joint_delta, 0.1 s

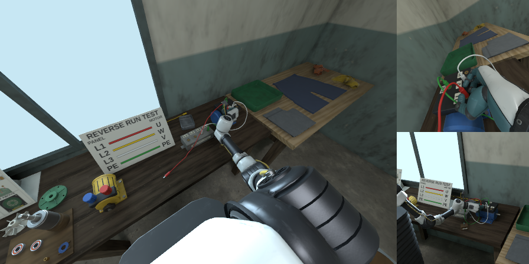R joints 12 28 68 -42 -47 155, 536 -579 955, 86 -26 -44, -29 -96 1, 8, tips 18 31 106, 18 64 108, 7 44 73, -10 41 62, -22 40 57. Torso joints 427. Base. Head -33 49. Camera 58 -47 1526, 55 -35 -76, -54 -84 0

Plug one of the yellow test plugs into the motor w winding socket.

R497501505503498499501t500500500i500500500m500499501r500500502l500500501 B500500500
